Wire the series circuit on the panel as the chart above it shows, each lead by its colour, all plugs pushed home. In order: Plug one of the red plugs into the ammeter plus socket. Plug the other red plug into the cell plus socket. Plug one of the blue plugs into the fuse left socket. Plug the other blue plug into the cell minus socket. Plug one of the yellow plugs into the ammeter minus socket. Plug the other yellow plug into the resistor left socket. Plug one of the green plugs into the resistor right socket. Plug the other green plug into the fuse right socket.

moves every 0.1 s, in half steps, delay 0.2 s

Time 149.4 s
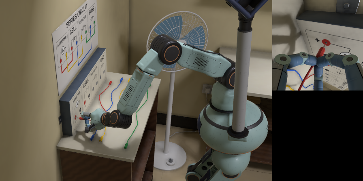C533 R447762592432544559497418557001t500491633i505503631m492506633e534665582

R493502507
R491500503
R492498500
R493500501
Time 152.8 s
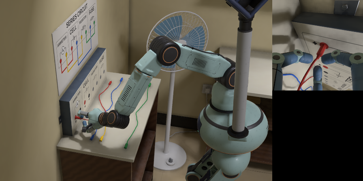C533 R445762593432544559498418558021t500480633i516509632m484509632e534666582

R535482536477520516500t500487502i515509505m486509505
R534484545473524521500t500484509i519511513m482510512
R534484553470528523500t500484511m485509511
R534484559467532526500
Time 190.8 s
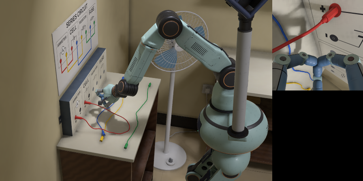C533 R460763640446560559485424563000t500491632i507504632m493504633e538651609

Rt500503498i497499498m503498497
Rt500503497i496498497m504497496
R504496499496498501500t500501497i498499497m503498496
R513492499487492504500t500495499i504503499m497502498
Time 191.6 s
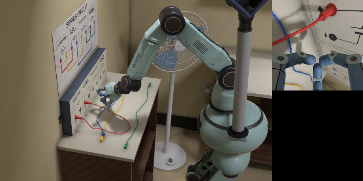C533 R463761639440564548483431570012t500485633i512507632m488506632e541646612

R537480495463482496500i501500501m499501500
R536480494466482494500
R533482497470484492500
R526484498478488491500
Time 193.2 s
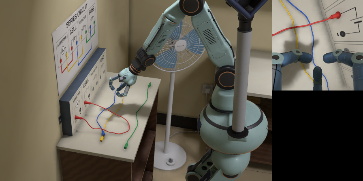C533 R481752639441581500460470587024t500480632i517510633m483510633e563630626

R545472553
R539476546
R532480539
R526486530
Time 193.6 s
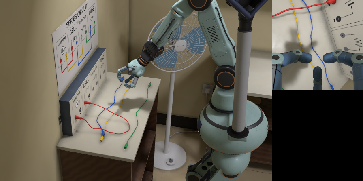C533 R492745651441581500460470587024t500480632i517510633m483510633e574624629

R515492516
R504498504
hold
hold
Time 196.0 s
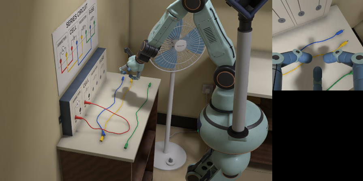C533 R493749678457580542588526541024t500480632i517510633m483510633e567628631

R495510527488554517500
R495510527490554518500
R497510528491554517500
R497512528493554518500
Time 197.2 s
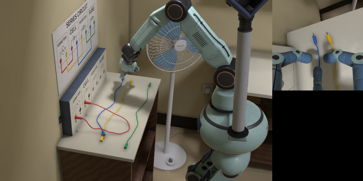C533 R491758699492579560542558430024t500480632i517510633m483510633e549644638

R494524531501544516500
R494524531501540516500
R494526528501536513500
R494530528503530511500
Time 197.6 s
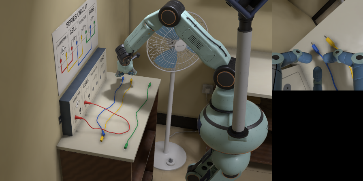C533 R490763706503579561508561421024t500480632i517510633m483510633e543652642

R495534527503522509500
R495536524501516507500
R495524515
R497508506501502501500
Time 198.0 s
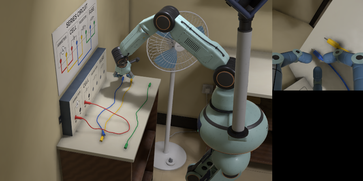C533 R489770712509579561490561422024t500480632i517510633m483510633e539658646

R500500500
hold
hold
R500500500497492494500
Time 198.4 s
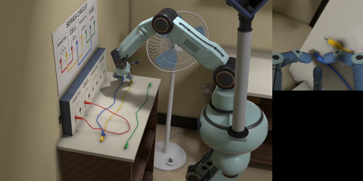C533 R489772713510579561487562422024t500480632i517510633m483510633e538661647

R497500500497484489500
R496500501498476483500
R494500500498470477500
R494500500496464473500
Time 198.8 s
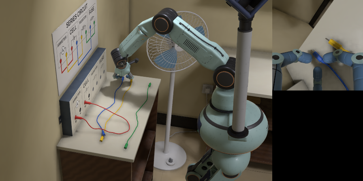C533 R489772713509579561497561421024t500480632i517510633m483510633e538661647

R493500501494460470500
R493500501495458469500
R493500501495456466500
R493500501495454466500
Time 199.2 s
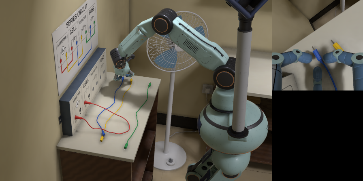C533 R487772713509579561532555423024t500480632i517510633m483510633e537662647

R493500501495454466500
R493500501495454466500
R493500501495454466500
R493500501495454466500
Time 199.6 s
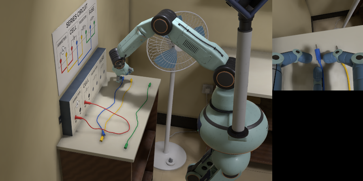C533 R485772713509579561573536443024t500480632i517510633m483510633e537663647

R493500501495454466500
R493500501495454466500
R493500501495454466500
R493500501494456467500
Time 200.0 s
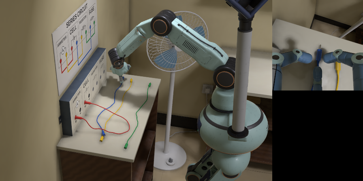C533 R484772714508579561594515468024t500480632i517510633m483510633e536664647

R494500500495458469500
R496500501496460470500
R496500501496464473500
R496500501498470477500
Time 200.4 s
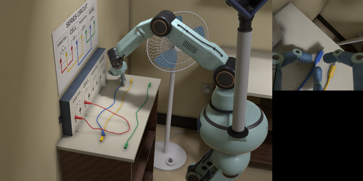C533 R483772714507579561599490501024t500480632i517510633m483510633e536664647

R496502501498474480500
R496500501498478483500
R496500501499480487500
R493502498499488490500
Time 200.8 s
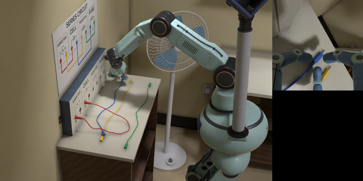C533 R482772714507579561594474523024t500480632i517510633m483510633e535665647

hold
hold
hold
R504512499502500490500
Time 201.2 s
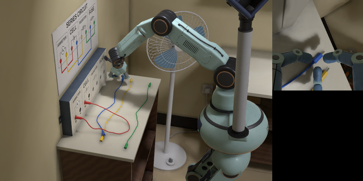C533 R482772714504580560591473530024t500480632i517510633m483510633e536664648

R514524500503502489500
R518530502503504489500
R517530500
R511526500
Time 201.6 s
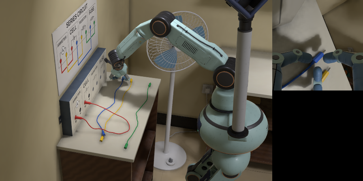C533 R484776714508579561590468529024t500480632i517510633m483510633e535667648

R506522500
hold
R503510500t500499501
hold
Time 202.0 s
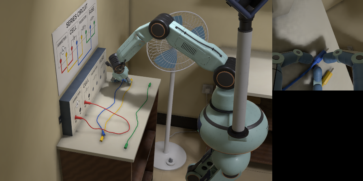C533 R486779714509578561590468529023t500481631i517510633m483510633e534668649

Rt500498502
hold
R503506500502500496500
R501504501t500504502i495497500m504498500
R501504501t500504501
Rt500505500m504498500
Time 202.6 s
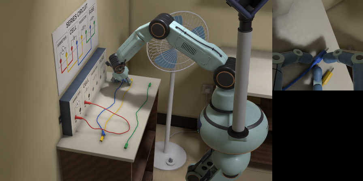C533 R486779714509578561590468528022t500482633i516510633m483510633e534668649

Rt500505500i495497500m504497500
Rt500504500i495497500m504497500
Rt500504500i495497499m504497500
Rt500504500i499499499m505498500
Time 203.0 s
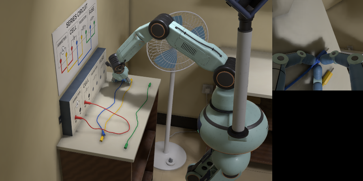C533 R486780714509578562590467528010t500488633i511507633m488507633e534669649

Rt500501499i498498498m502499498
Rt500502498i496497497m504497496
Rt500503497i495497497m504496495
R500498500m505496495
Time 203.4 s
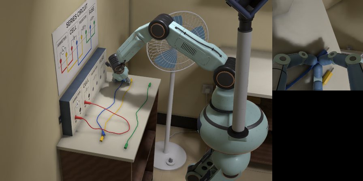C533 R486780714510578562590466528006t500490633i509505632m490506633e534669649

R500490500t500504497i495498498m506496495
R500480500t500503497i497499499m505497495
R500474500i498500500m505496496
R500472500t500503498i498498499m504497497
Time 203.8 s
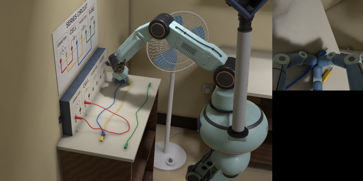C533 R486778714510578562590466528003t500490632i506504631m491506632e534668649

R499472501
R497474500
R499484499
hold
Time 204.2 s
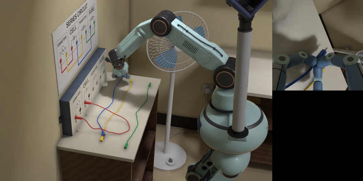C533 R486772715510578562590466528002t500490632i505503630m491506632e536664648

hold
hold
R510478488501494501500t500506497i495497497m507495495
R519458474503486503500t500507495i493496495m509494493
R518456466504474507500
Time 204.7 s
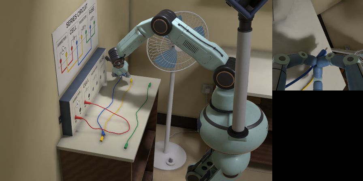C533 R486771714510578562590466528002t500490632i505503630m491506632e537663647

R514468465505464509500t500508495m510494493
R508478465505456511500i493496495m510493492
R502484465505452514500t500509494i491495493m512492491
R501492466502454514500t500510493i490494492m513491489
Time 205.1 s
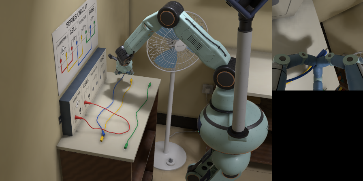C533 R489762708494576565585469544001t500490632i505503630m491506632e544650642

R498496469500456514500t500511492i489493491m514491488
R495500474498458513500
R495500477497458514500
R493502479497460514500
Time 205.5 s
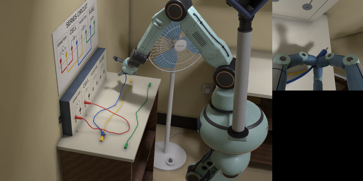C533 R488760700464572560568476570001t500491633i505503630m491506633e552642641

R491502479494458514500
R486502477493454515500
R484502477490452515500
R479504478487452515500
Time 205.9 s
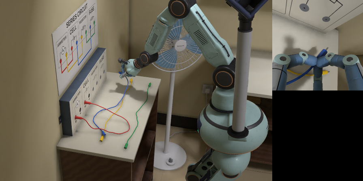C533 R486760695441569543545483588001t500491633i505503630m491506633e555640644

R476506481487456512500
R471508484488458511500
R462508489487462510500
R455508496488468508500
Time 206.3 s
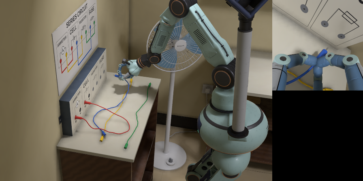C533 R482761689425564515514494599001t500491632i505503630m491506633e557643652

R453510500491476505500
R456510503496486504500
R467506503t500508494i492495494m511493491
R483504502500498500500t500508495i493495495m510493492
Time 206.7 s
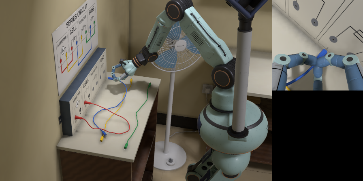C533 R473763686421561491490502600001t500491633i505503630m491506633e554651659

hold
hold
hold
R500492506498498504500
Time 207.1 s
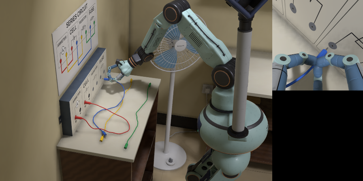C533 R468764687421561489487502599001t500491633i505503630m491506633e552654660

R498488510496496507500
R494492508
R491498503499498501500
R490502501
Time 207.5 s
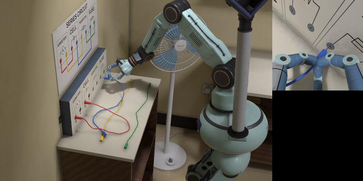C533 R468762688420558487486504599001t500491633i505503631m491506633e552654662

R491506503
R493502504
R493498501
R493498501
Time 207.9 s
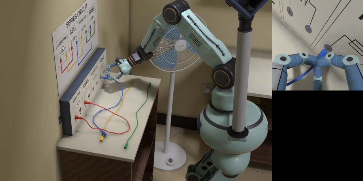C533 R466763688420558485485504599001t500491633i505503631m491506633e551656662

R493500501t500509493i491494493m512493490
R493500501t500510493i490494492m513492489
Rt500511492i489493491m515491488
hold
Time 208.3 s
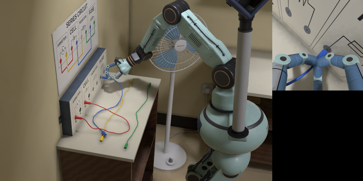C533 R465763689420558485485504599001t500491633i504503630m491506633e551656662

hold
Ri488493490
Rt500513491i487492489m516490486
R494500503t500514489i486491487m517489484
R490502501m518489484
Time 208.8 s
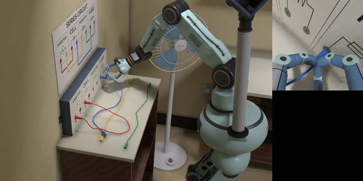C533 R465763689420558485485504599001t500491633i504503631m491505633e551656662

R486502502i485491487
R484502504
R483502505
R482502504
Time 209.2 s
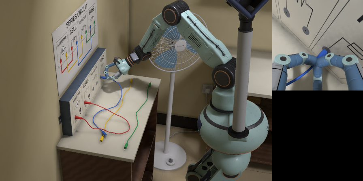C533 R464763689420558485485504599000t500491633i504503630m491505633e550657662

R482502504
R483500502
hold
R486502502
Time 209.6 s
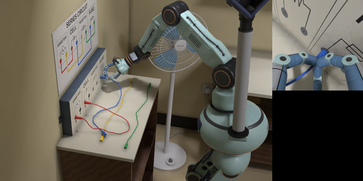C533 R463763689420558485485504599000t500490633i504502630m491505633e550657662

R490500501
R494500500
R494500500
hold
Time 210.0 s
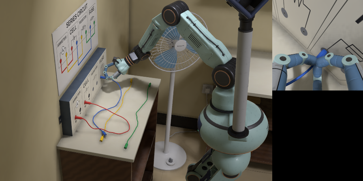C533 R463763689420558485485504599000t500490633i504502630m491505633e550657662

R494500500
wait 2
R499500499
R501500499i486492487m518490484
R503500497t500509492i492495492m512493489
R506500497t500498498i504502499m501499496
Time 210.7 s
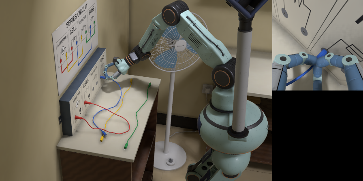C533 R463763689420558485485504599000t500491633i504503631m491505633e550657662

R509500497t500490501i512506502m493504499
R511498497t500489501i513507502m491505500
R519490491500498500500m490505502
R524482482503496500500t500497499i504503501m496502501
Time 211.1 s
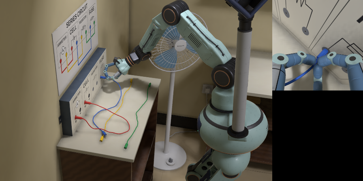C533 R464763689420558485485504599011t500485633i511506631m489507631e550656662

R529476467504488499500
R530474447506480497500
R524472427510470496500
R519472410514462495500
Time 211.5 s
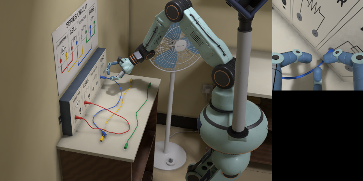C533 R470758683421558482479502598024t500480632i517510632m482510633e553651660

R515474394516454496500
R510476383517448498500
R504480377520444498500
R500480373520442498500
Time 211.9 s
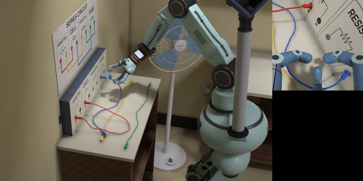C533 R475753662430563467451492587024t500480632i517510633m483510633e556643652

R497484375518442499500
R496486374518442502500
R493490374517444503500
R493496371517444503500
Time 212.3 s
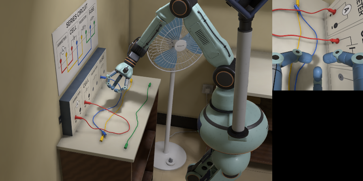C533 R475749634448570451420481557024t500480632i517510633m483510633e556638640

R492506375515446505500
R491512381513450505500
R493522394510458504500
R494528406508466506500
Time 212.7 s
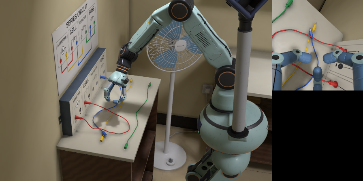C533 R474749606468576443405473517024t500480632i517510633m483510633e552638629

R495536425506476503500
R494540442503484503500
R494542456501490501500
R496536470501496501500
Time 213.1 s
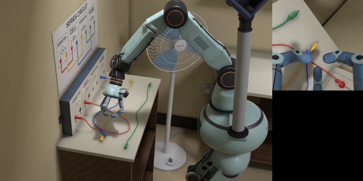C533 R473756587479579442405470493024t500480632i517510633m483510633e545642621

R498522486
hold
hold
hold
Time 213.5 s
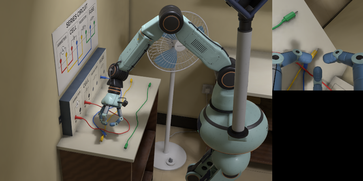C533 R472763581481579442405469490024t500480632i517510633m483510633e541647617

R500502500500492500500
R500506503501484499500
R501510507501478499500
R501512507503474500500
R501512507504472499500
